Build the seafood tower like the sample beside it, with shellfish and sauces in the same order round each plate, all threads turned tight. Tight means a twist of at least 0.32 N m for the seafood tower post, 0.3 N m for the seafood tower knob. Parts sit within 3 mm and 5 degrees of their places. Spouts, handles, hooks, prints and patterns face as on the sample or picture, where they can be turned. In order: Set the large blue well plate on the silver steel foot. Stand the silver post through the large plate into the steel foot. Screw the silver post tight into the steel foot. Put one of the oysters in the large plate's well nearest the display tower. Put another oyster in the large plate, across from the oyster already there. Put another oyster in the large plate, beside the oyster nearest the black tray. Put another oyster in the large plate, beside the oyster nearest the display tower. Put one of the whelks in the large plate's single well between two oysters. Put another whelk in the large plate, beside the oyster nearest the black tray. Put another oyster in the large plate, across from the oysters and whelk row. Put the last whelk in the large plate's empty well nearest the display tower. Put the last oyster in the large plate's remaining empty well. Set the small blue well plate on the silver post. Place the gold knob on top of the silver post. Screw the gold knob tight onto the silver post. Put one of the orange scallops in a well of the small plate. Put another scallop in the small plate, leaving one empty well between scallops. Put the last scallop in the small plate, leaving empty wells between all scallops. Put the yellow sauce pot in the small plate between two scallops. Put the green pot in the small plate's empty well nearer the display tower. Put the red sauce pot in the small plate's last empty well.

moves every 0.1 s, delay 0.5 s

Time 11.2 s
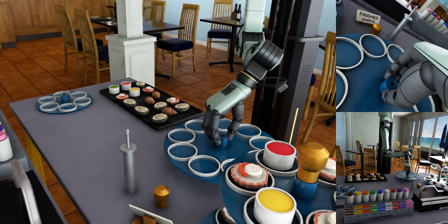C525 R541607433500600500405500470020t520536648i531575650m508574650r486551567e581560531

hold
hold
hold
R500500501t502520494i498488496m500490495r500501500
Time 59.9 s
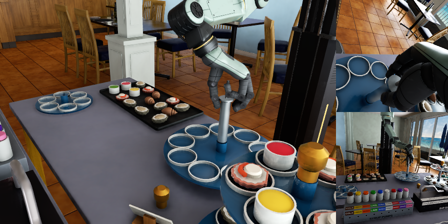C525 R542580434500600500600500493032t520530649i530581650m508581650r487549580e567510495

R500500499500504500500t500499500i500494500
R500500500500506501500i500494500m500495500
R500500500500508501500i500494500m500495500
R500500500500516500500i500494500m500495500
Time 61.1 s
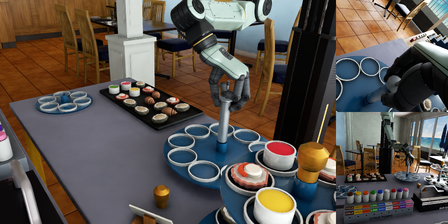C525 R542580433499600501587501450022t519530648i531570650m508574650r487549580e571521504

R500500501500538501500r500500497
R499500501500536501500
R499500501501534500500r500501497
R499500502501533500500
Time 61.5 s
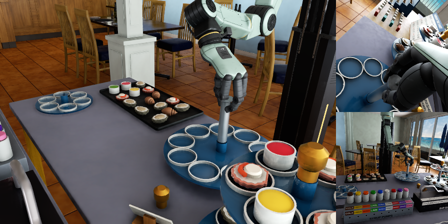C525 R542580433500600500543500410017t520535648i532568649m509574650r487549575e582535518

R499500502501532501500t503534487r500501497
R500500503502532501500
R500500503502532500500i496479491r500501498
R500500503501532500500
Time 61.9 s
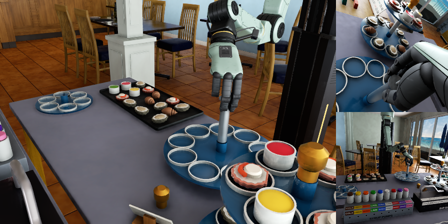C525 R542580433500600499487499401017t520535648i530569650m505573650r487549572e594543527

R500500504501532500500
R500500504502532499500
R501500505502533499500
R501500505502535499500t501534487r499501500
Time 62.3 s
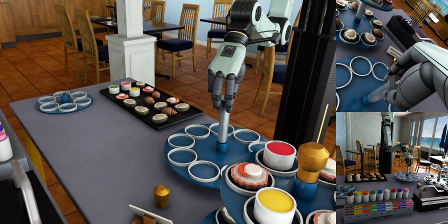C525 R542580432500600499441499419017t520535648i530569650m505573650r487550568e602546529

R502500505502536499500
R502500505502537499500
R502500505502540499500
R503500505502542498500
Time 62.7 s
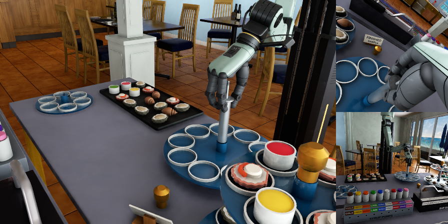C525 R542580432500600498413499451017t520535648i529570650m505573650r487551568e605546526

R504500505502537498500
R504500505502529498500t500534487
R505500505501519498500
R505500505501509498500
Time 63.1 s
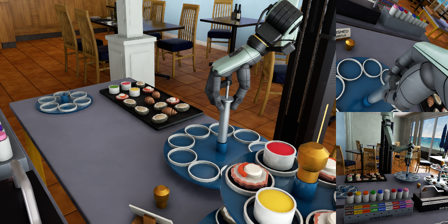C525 R541580432499600498401499511017t520535648i529570650m505573650r486552568e604541515

hold
Rt499534487
hold
R502498502500500500500
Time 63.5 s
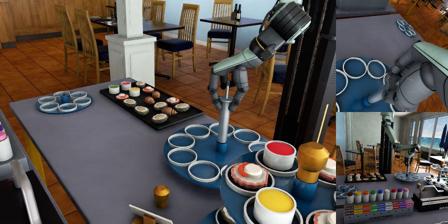C525 R540580432498600499418499558017t520535648i529570650m505573650r486552568e600532500

hold
R502499502t498534487m502479489
hold
R501499501500500500500
Rm498479490
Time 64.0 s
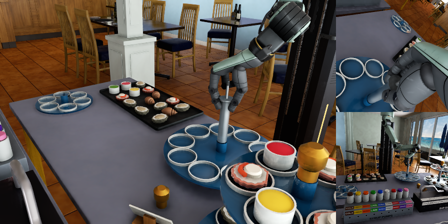C525 R540580433498600499421499562017t520535648i529570650m505572650r486552568e599530498

hold
hold
R500500501500500500500
hold
